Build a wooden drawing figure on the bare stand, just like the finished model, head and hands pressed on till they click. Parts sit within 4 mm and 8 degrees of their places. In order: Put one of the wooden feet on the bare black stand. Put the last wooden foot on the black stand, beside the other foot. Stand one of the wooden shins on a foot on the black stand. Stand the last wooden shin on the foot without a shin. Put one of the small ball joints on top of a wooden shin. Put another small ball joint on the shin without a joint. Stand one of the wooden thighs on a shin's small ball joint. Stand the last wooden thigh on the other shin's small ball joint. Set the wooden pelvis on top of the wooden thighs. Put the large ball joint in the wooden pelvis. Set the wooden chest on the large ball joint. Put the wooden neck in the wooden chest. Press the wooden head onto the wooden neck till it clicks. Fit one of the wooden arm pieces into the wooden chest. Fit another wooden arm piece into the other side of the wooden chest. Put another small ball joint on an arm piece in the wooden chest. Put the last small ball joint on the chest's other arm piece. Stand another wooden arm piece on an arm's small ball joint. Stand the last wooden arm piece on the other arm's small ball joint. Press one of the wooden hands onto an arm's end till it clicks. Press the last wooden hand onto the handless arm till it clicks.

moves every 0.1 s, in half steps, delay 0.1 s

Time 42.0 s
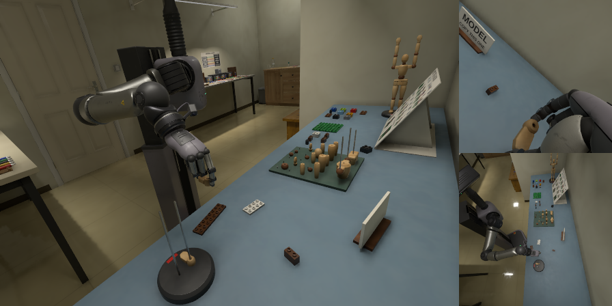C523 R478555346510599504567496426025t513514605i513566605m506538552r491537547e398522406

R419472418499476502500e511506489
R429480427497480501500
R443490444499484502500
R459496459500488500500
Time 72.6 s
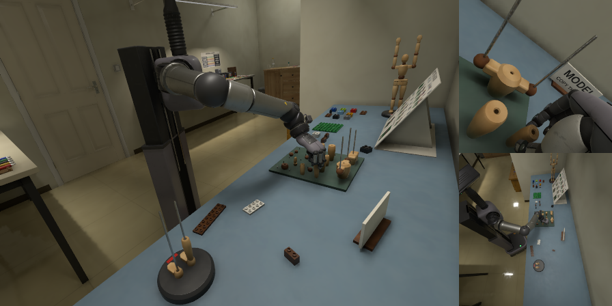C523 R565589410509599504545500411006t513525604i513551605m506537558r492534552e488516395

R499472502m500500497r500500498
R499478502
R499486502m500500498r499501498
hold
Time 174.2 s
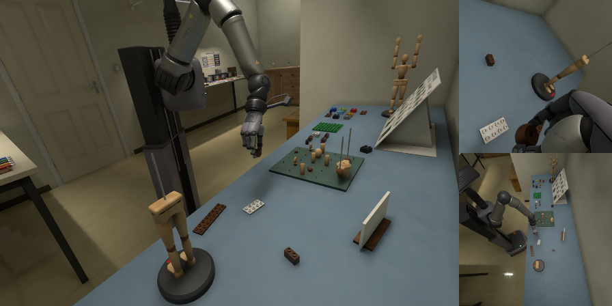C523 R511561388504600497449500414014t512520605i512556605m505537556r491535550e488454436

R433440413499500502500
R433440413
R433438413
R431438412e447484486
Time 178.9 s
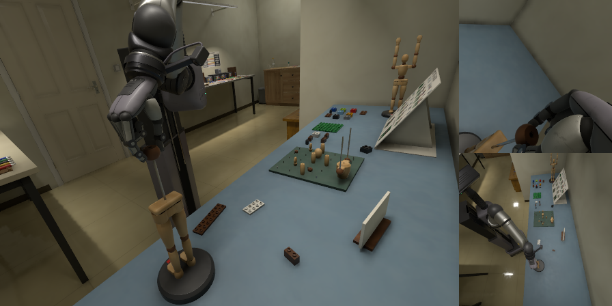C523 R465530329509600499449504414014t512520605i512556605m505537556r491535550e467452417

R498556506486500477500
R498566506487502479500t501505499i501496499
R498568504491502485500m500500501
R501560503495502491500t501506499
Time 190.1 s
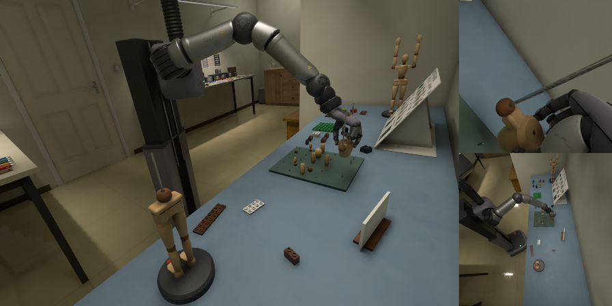C523 R586568406495600495576500435022t512516605i513563605m505538553r491536548e517477446

R497450503e500450500
R497456503e502456501
R497470501e502470501
R499486502e502488501
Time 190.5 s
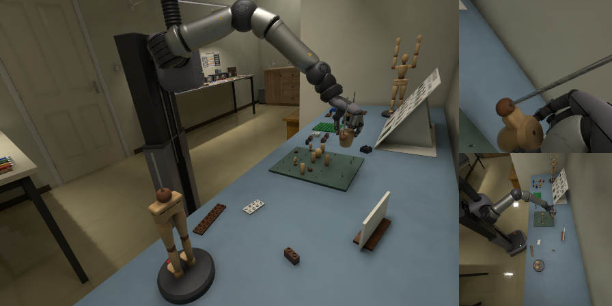C523 R586561406495600495576500435022t512516605i513563605m505538553r491536548e517469446

Re499496502
hold
Rt502513497r500500499
hold
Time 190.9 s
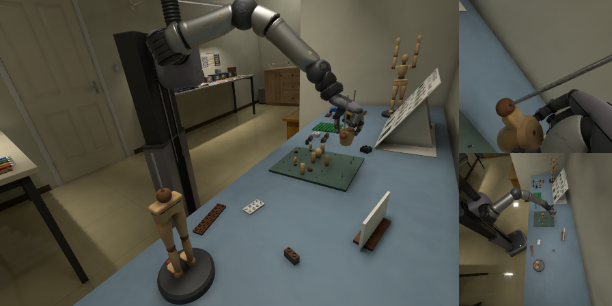C523 R586560406495600495576500435022t512516605i513563605m505538553r491536547e517469446

hold
R497494501
R493490501
R482486497
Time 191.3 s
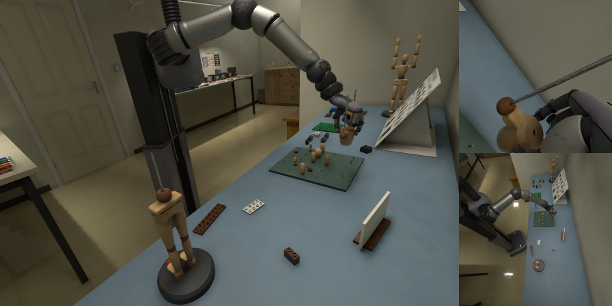C523 R586560406495600495576500435022t513516604i513563605m505538553r491536547e517469446

R464484492
R443482487
R422482480
R402482474
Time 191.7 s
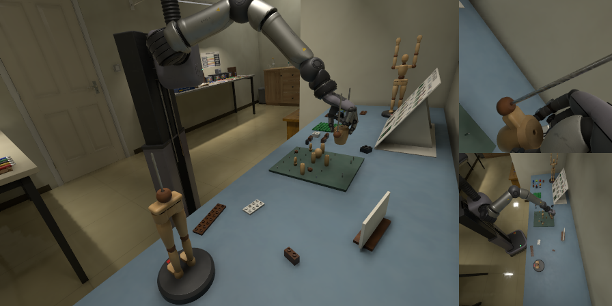C523 R577557403496600495576500435022t513516604i513563605m505538553r491536547e515462448

R388484468500498500500
R382484465
R381482463502496501500
R382480461502492501500e474456474
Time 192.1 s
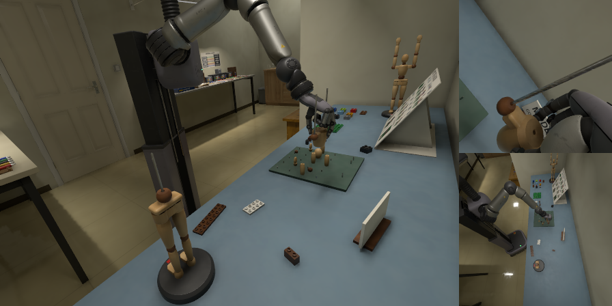C523 R554554395496600495577500436022t513516604i513563605m505538553r491536547e511452447

R383476459502490501500e471458466
R384474456500490500500e466458457
R385472454500488500500e458458445
R388470453499488502500
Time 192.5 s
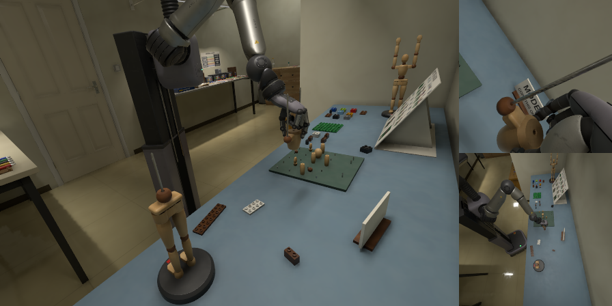C523 R533550386497600494581500442022t513516604i513563605m505538553r491536547e505445440

R390466452501490503500
R394462447502492501500
R399460442
R403458437e425464440
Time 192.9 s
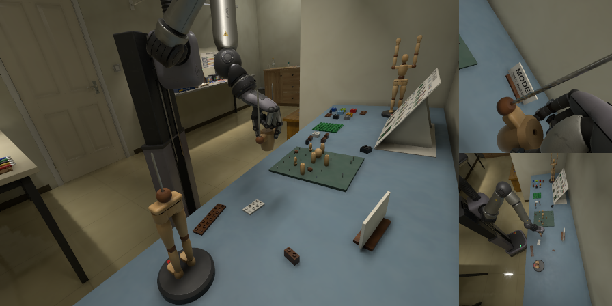C523 R516544377496600495584500445022t513516604i513563605m505538553r491536547e493437428

R406454434
R408452431
R408450429
R408450429499502502500e440484473
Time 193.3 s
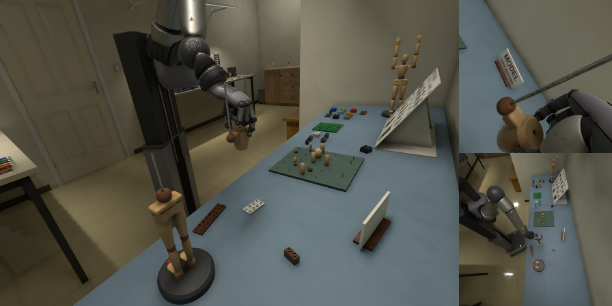C523 R499536364497600495584500446022t513516604i513563605m505538553r491536547e479431419

R408450429499504502500e477500484
R414448427e494508484
R419446425500506500500
R422444422500508500500
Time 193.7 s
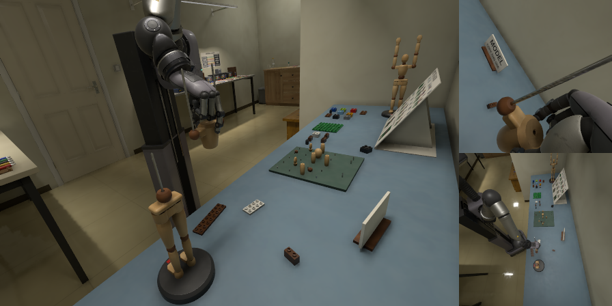C523 R481525349496600495582500443022t513516604i513563605m505538553r491536547e474431415

R424442418500510500500
R431446421499510502500
R442454428499510502500
R453466441499510502500
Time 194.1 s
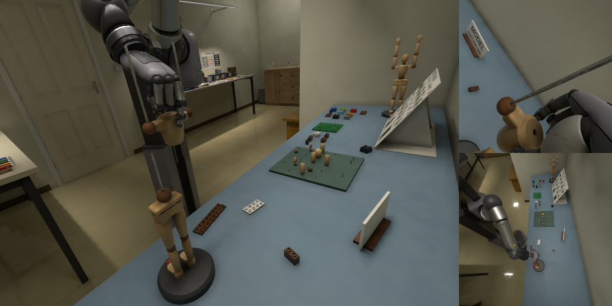C523 R470517336496600496579501439022t513516604i513563605m505538553r491536547e472434410

R465478455500508500500
R478490471
R488498486
R497500497498502499500
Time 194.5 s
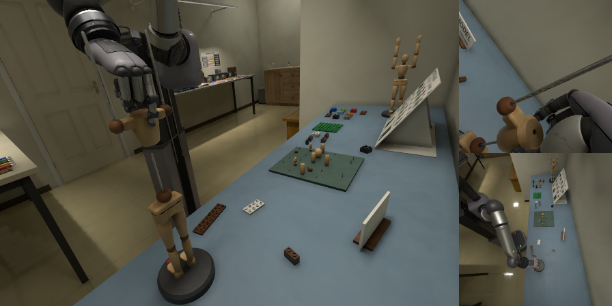C523 R465515329495600496577501436022t513516604i513563605m505538553r491536547e470437406

hold
hold
hold
hold
hold
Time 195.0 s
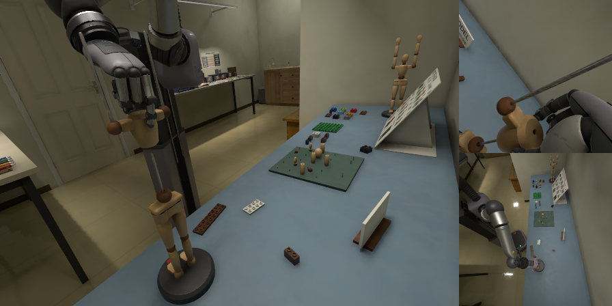C523 R465515329496600496577500436022t513516604i513563605m505538553r491536547e470437406

Rt501512498
R501498503
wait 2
R501502503e493498497
R502506501497500501500
R502512501496500500500
R502514501
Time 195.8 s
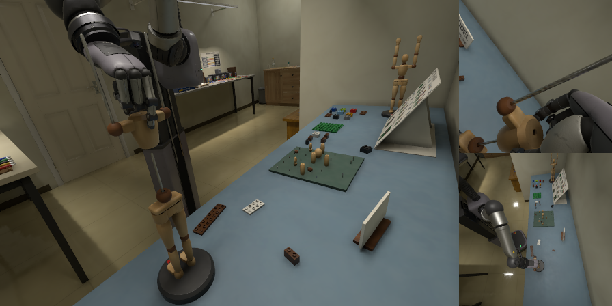C523 R465516329496600495577500436022t513516604i513563605m505538553r491536547e469437405

R502514501
R501512503498500499500
R501508503
R501506503
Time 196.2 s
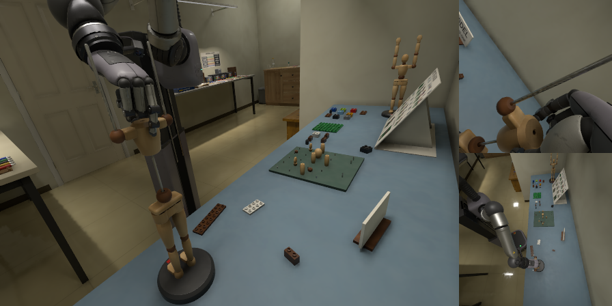C523 R466519329496600493577499436022t513516604i513563605m505538553r491536547e468438405

hold
hold
hold
hold
R499502502
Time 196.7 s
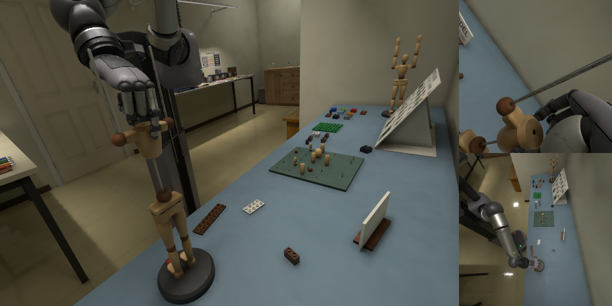C523 R466520329496600493576499436022t513516604i513563605m505538553r491536547e468438404

R499508502
R501522503
R500538504
R500554504
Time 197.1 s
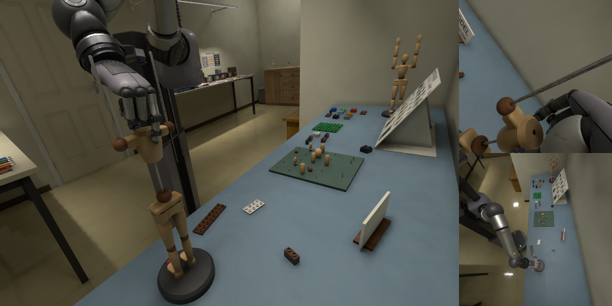C523 R466523329496600493576499436022t513516604i513563605m505538553r491536547e468439403

R501564503
R501560503
R501550503e481522479
R501530503
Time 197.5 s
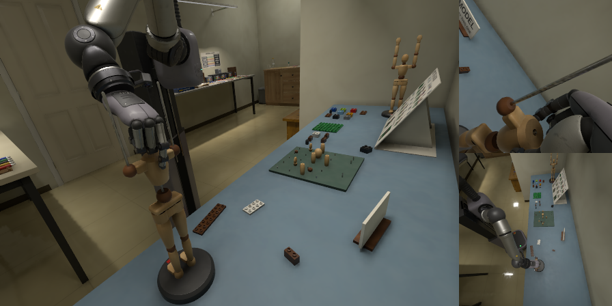C523 R466536329496600493576499436022t513516604i513563605m505538553r491536547e465444399

R501514503
hold
hold
hold
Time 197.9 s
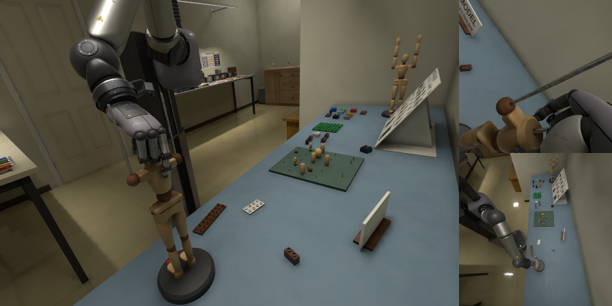C523 R466537329496600493576499435022t513516604i513563605m505538553r491536547e464444398

hold
Rt500509499i500490498
Rt500503500i500497500
Rt500499500i500501500
Rt500498500i501502500
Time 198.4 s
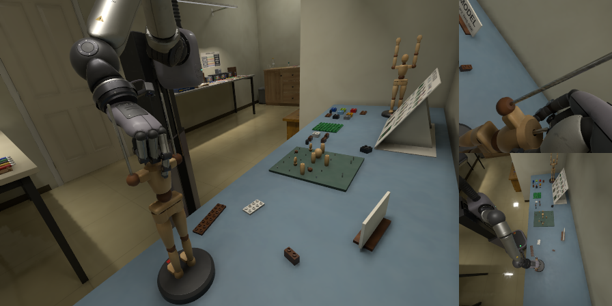C523 R466537329496600493576499435024t513514605i513564606m505538553r491536547e464444398

Rt500497500i500503500
Rt500496500i500504500
Rt500495500i500505500m500499505r500499504
Ri500504500r500498505
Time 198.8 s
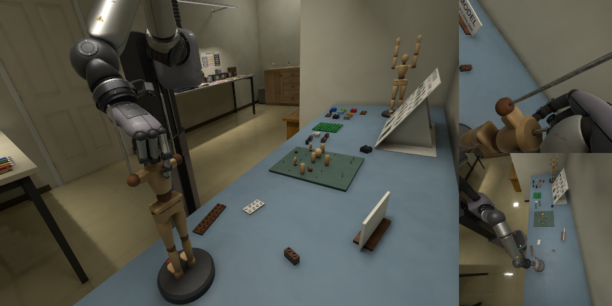C523 R465537329496600493576499435030t513510605i513569606m505537555r491535548e464444398

Rm500499509r501498506
Rm500500507r500499505
R501496503m500501508r500500504
R501492503m500501504
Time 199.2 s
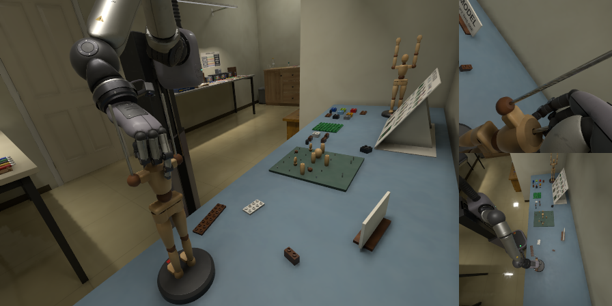C523 R466537329496600493576499435032t513508605i513570606m505536563r491534554e464444398

R499486502i499500500m500500501
R499476502m500500498
R498466504t500503500i500497500
R493456512500504500500t500505500i501496500m500500498
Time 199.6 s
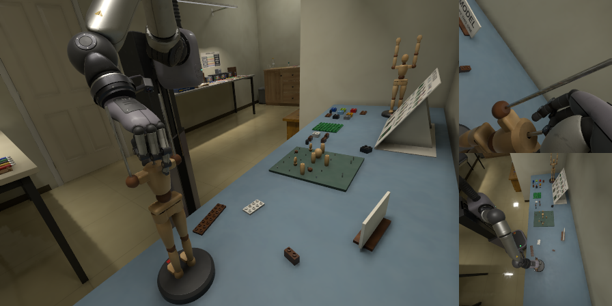C523 R465533329496600493576499435032t513508605i512570606m505537563r491534555e465443399

R484450522500506500500t499503500i500498500
R473450538500510500500t500504500i500495500
R467456553500512500500t500504500i500495500e523468538
R469472569501514498500t500504500i500495500e528470542
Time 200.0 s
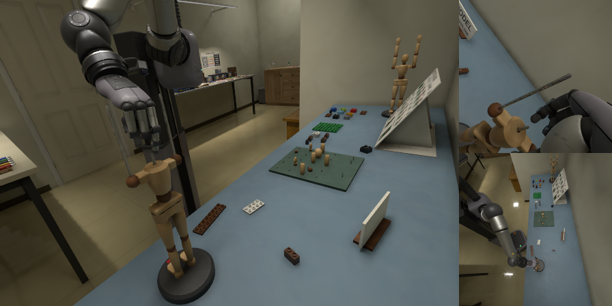C523 R461525335496600493573498431025t513513605i513565606m505537562r491534555e467436406

R482490579502514501500t500504500i500494500e525472543
R507510586502512501500t500504500i500494500
R533524588502510501500t500504500i500495500
R556538589t500504500
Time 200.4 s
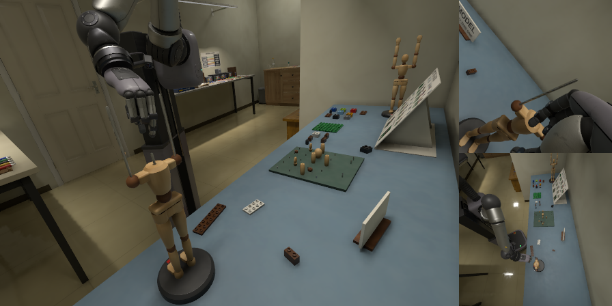C523 R461525349496600494567498426017t513518605i513558606m505537562r491534555e472431414

R569546588503504499500t500504500
R576550586t500504499i500495499
R579552585t500502500i500499500
R580552588
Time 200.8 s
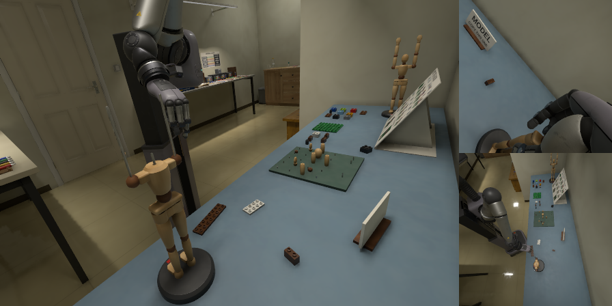C523 R476536367496600495566499425011t513522604i513555605m505537562r491534555e479431420

R578552587501502498500
R578550587
R576550586503502499500e580540551
R576552586503502499500e580544562
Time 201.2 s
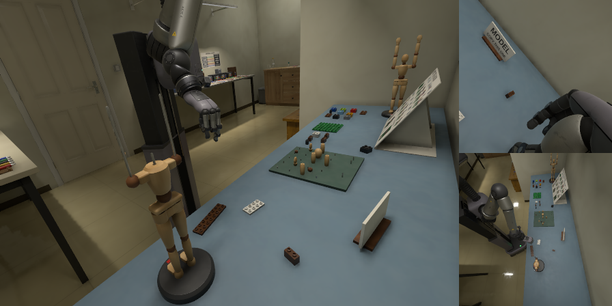C523 R491545382496600496565499424012t513522605i513556606m505537562r491534555e493436428

R576552586e573546570
R576552586501502498500e563546577
R576550586e556546584
R576550586501504498500
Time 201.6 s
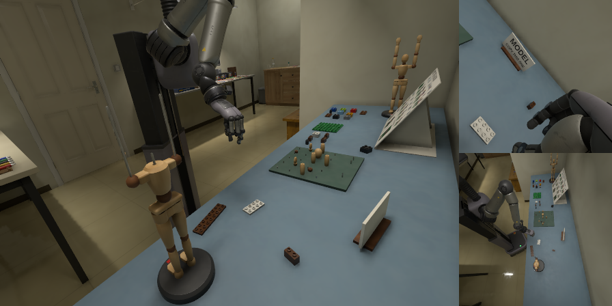C523 R503554396497600496564499423012t513522605i513556606m505537562r491534555e506445442

R576552586e536540580
R578552587e522532561
R579550585e514524543
R579546585503502499500e511522535
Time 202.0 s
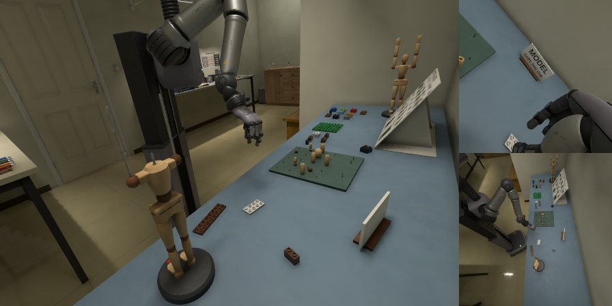C523 R518563411497600496563499422012t513522605i513556606m505537562r491534555e511452455

R581546586e510524533
R580544588e511528531
R580544588501500498500e511532531
R580542588502500496500e513536527
